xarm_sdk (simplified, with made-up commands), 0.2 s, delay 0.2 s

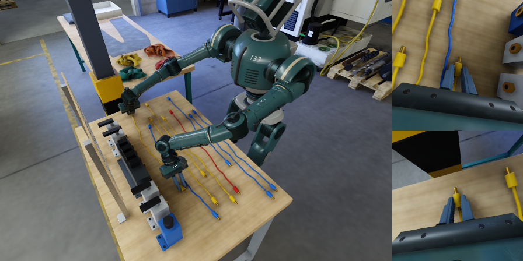R 573 -450 16, -2 -50 -87, -100 4 0, 15. L 577 163 16, -2 50 -87, 100 4 0, 16. Base. Camera 796 648 870, -38 -60 -70, -83 55 -2
right.set_servo_cartesian([572.6, -450.1, 16.3, 179.7, -29.9, -92.1])
right.set_gripper_position(119)
left.set_servo_cartesian([577.3, 163.1, 16.3, 179.9, -30.1, 92.1])
left.set_gripper_position(126)
base.move(0.0, 0.0, 0.0)

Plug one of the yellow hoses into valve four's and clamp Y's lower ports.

right.set_servo_cartesian([572.7, -449.9, 19.4, 180.0, -29.9, -91.8])
right.set_gripper_position(0)
left.set_servo_cartesian([577.3, 162.3, 19.4, 179.6, -29.9, 91.8])
left.set_gripper_position(0)
base.move(-0.1, -0.1, 0.0)
